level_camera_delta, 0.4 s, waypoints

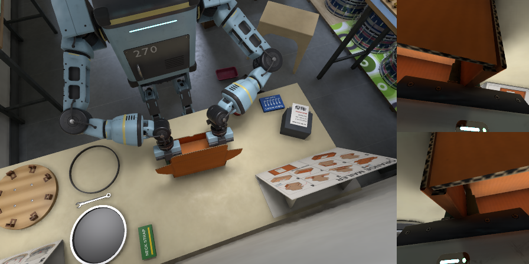R -126 1012 286, 13 88 -46, 96 0 27, 14. L 97 1011 345, 12 86 -49, 97 1 25, 10. Base. Camera 1873, -1 91 41, 100 1 0

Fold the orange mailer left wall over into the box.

R499511499498500501500 L507521500500500499499 B500500500
